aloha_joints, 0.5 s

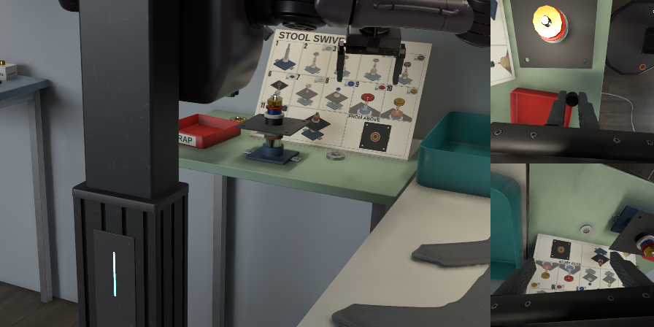R joints 73 72 -60 126 -83 -9 122, 467 -247 227, 40 15 -91, -33 94 1, 110. L joints 122 18 -129 104 -55 23 -102, 465 79 158, 0 0 -100, -100 10 0, 17. Torso joints 735. Base. Camera -1122 -642 560, 87 37 -32, 40 -92 3
[2.134, 0.307, -2.258, 1.823, -0.958, 0.396, -1.786, 0.15, 1.281, 1.250, -1.041, 2.199, -1.454, -0.163, 2.134, 1.00, 0.735, 0.000, 0.000, 0.000]

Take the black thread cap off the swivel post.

[2.038, 0.422, -2.231, 1.862, -1.017, 0.279, -1.609, 0.00, 1.730, 0.876, -1.562, 2.053, -1.464, -0.076, 2.484, 0.49, 0.735, 0.000, 0.000, 0.000]
